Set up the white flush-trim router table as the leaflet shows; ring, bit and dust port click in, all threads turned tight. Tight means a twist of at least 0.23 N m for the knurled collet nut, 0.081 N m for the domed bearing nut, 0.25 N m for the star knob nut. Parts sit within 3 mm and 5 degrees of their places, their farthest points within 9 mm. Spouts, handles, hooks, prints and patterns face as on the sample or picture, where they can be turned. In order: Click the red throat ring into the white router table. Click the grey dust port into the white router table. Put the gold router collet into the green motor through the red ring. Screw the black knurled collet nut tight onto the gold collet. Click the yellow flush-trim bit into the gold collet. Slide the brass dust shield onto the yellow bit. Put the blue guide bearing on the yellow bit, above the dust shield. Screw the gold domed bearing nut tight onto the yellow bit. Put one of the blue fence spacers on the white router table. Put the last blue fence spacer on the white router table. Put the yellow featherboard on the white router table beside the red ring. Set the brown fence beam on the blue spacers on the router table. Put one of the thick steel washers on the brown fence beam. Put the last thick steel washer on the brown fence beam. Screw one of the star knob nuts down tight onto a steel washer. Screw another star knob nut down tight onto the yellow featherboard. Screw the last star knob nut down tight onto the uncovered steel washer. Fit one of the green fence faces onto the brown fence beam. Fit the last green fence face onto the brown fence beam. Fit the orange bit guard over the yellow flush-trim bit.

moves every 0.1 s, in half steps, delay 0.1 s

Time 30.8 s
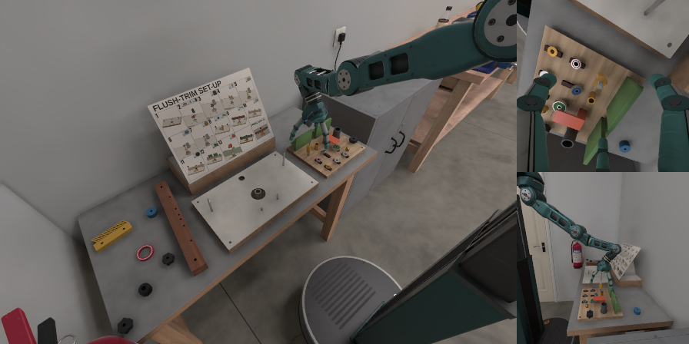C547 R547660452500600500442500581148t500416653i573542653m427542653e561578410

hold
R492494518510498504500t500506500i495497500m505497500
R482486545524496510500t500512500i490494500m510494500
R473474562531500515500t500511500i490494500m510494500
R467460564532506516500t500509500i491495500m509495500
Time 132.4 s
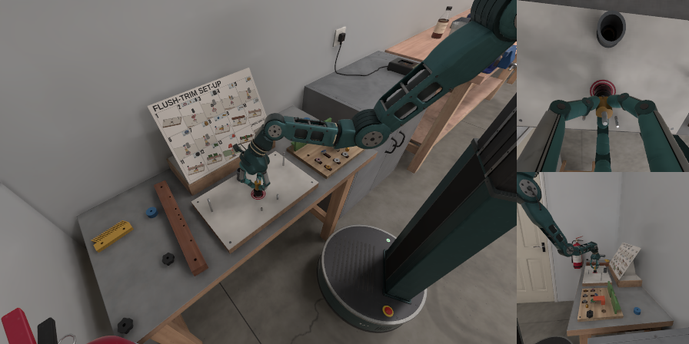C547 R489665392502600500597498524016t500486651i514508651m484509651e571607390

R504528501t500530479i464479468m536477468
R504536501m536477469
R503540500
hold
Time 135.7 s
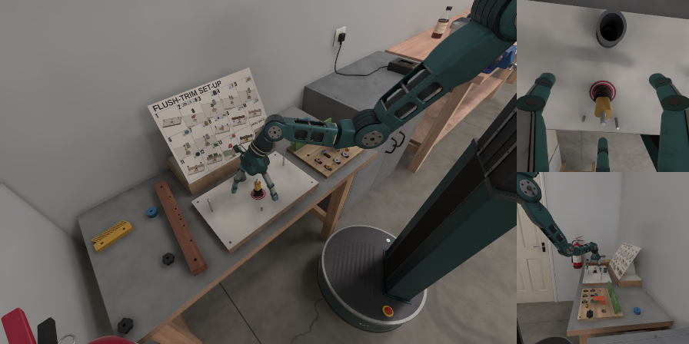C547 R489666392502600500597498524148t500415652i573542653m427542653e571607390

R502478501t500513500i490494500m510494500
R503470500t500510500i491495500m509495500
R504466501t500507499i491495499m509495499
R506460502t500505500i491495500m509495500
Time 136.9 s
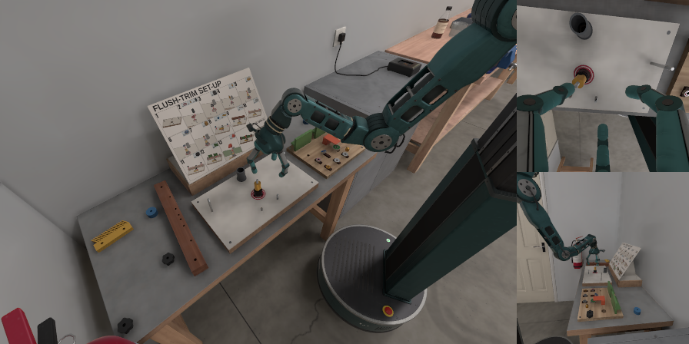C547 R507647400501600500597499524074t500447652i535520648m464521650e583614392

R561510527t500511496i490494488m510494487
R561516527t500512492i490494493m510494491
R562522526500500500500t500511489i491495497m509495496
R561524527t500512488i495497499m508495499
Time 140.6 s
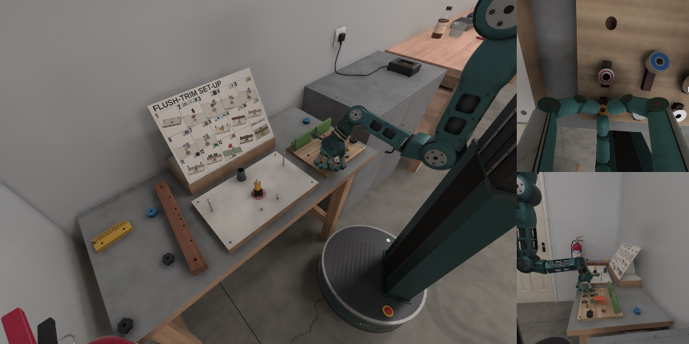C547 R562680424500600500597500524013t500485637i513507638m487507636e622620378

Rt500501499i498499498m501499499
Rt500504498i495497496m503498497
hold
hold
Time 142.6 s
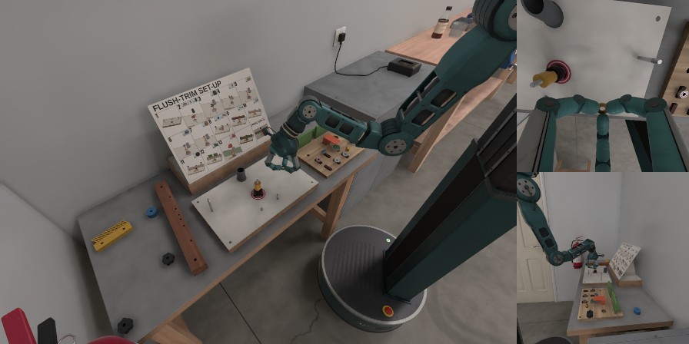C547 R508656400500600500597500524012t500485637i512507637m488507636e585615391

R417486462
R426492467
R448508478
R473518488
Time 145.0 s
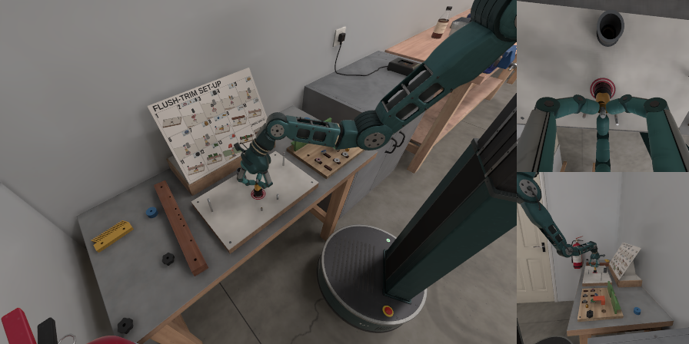C547 R490663391500600500597500524013t500485637i513507637m488507636e572608389

Rt500497500i502501500m498501500
Rt500497500i503502500m497502500
Rt500497500i504502500m496502500
hold
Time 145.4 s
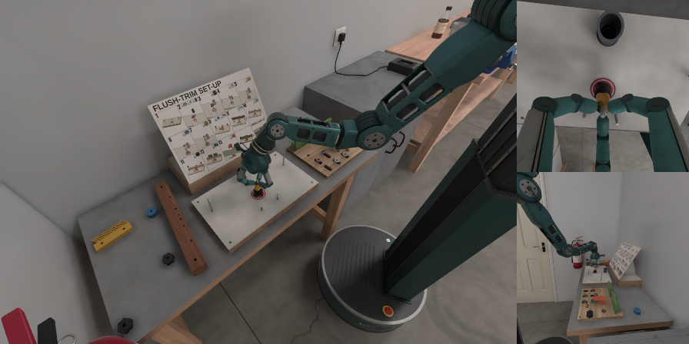C547 R490663391500600500597500524020t500481637i515509637m485509636e572608389

hold
hold
Ri500500499
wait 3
R500484500
R503464503t500497500i503502500m497502500
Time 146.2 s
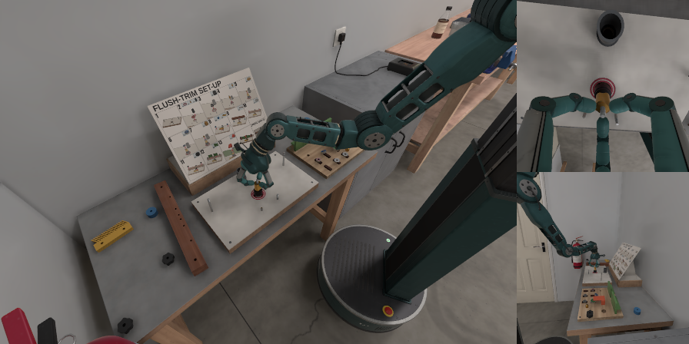C547 R490662391500600500597500524023t500480637i517510636m483510636e572608389

R514448512t500496500i504502500m496502500
R532448524499498502500
R557466545500494500500
R578490560500492500500
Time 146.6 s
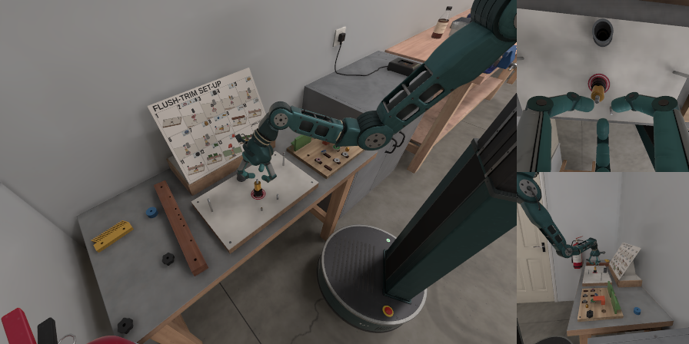C547 R496653396499600500597501526031t500476637i520512636m480512636e577611391

R590502570498490499500
R592504571498490499500
R587508570501490498500
R586514569501490498500
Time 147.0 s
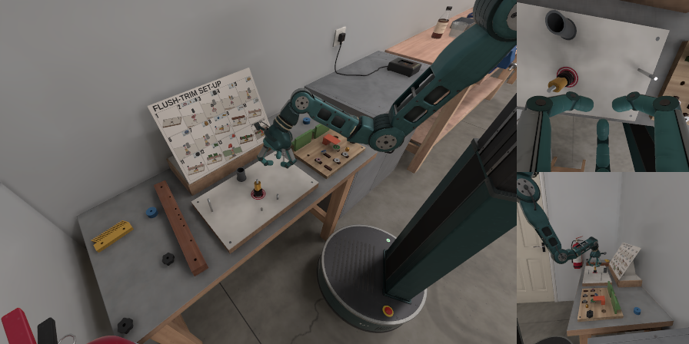C547 R513653409499600499595501531031t500476637i520512636m479512636e591616395

R587522567501490498500
R585530566501492498500
R585532566500492497500
R584532568498490499500
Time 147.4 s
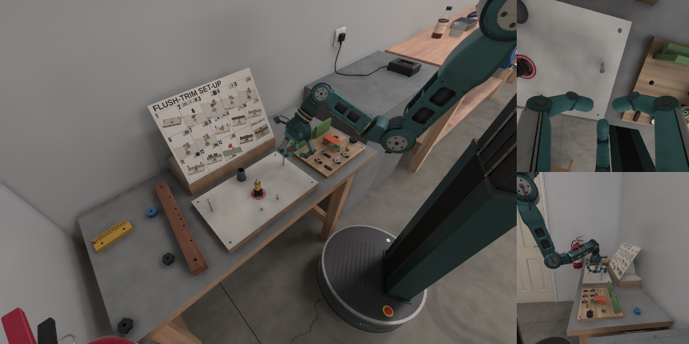C547 R533659425500600500592500539031t500476637i520512636m479512636e602619395

R584532568500490500500
R585532566501490498500
R581530562501492498500
R572528557501492498500
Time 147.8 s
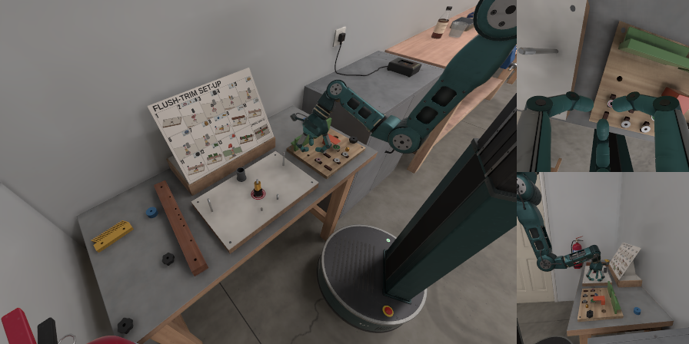C547 R549665438499600499590501544031t500476637i520512636m479512636e607619396

R555522543
R537514531501496498500
R518506515
hold
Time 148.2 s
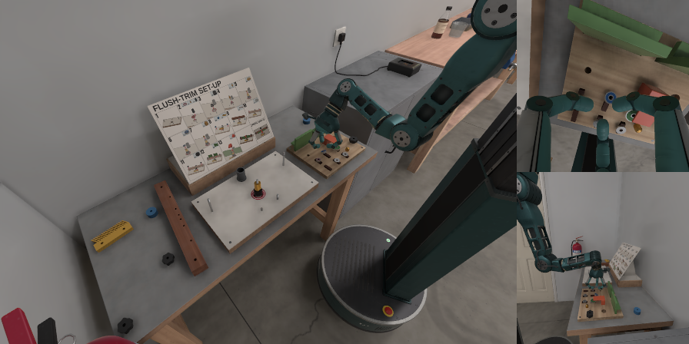C547 R560669446499600500588501548031t500476637i520512636m479512636e609619398

R500500500
hold
hold
hold
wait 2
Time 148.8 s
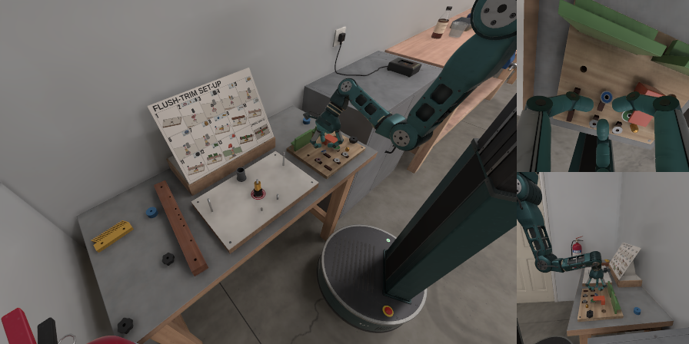C547 R560669446500600500588500548031t500476637i520512636m479512636e609619398

hold
R498516499
R498530499
R500536500
R500534500
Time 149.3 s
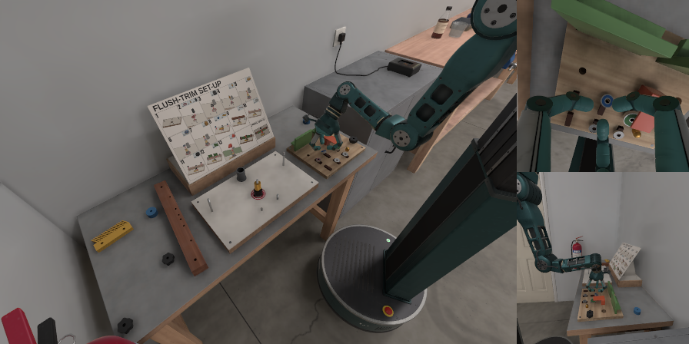C547 R560675446500600500588500548031t500476637i520512636m479512636e609619398

R499526502
R496516505
R495510506
R495508506
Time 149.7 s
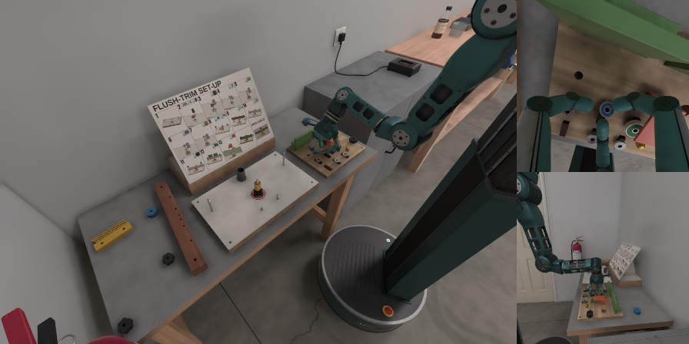C547 R559678447500600500588500548031t500476637i520512636m479512636e608619399

R494506508
R495506509
R496504507
R496502507
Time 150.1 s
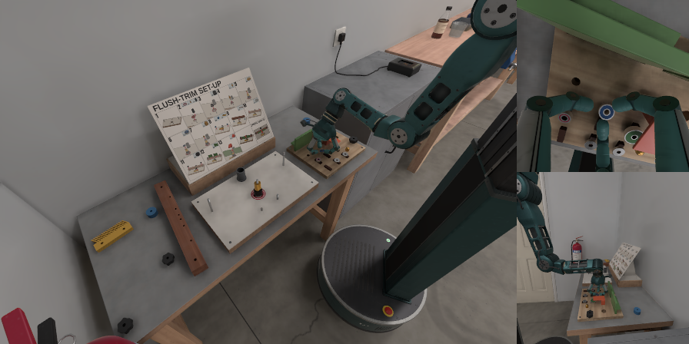C547 R558679449500600500588500548031t500476637i520512636m479512636e607619400

R496496505
R499490502
R500482500500498500500
R502476501500494500500
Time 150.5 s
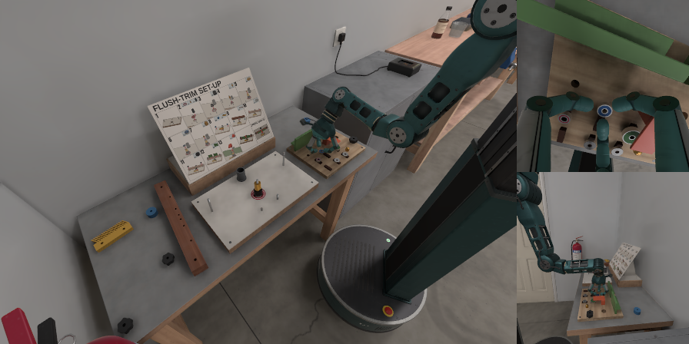C547 R558677449500600500587500549031t500476637i520512636m479512636e607619401

R505474504500484500500
R510478503500472500500
R512482502500470500500
R509484502500474500500
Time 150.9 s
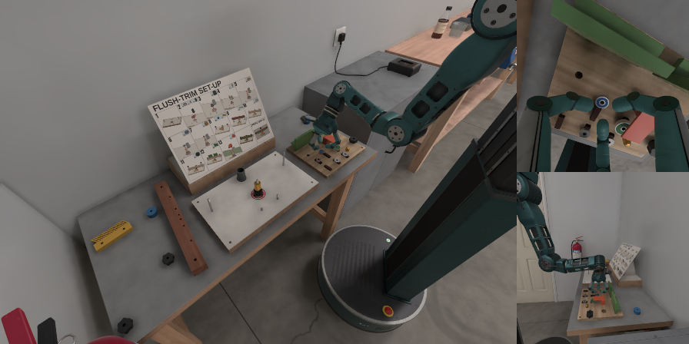C547 R559672450500600500577500564031t500476637i520512636m479512636e606618403

R504490501498484499500
R503496500
R501500498500498500500
R500500500
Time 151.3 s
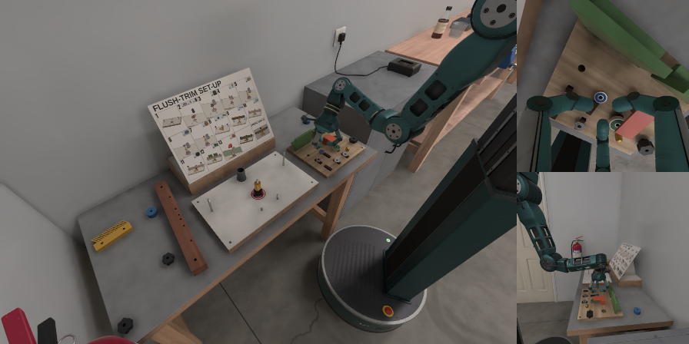C547 R560671450500600500574500568031t500476637i520512636m479512636e605618404

hold
R500502500
R501508498500492500500
R501520498500484500500
R501534498500484500500
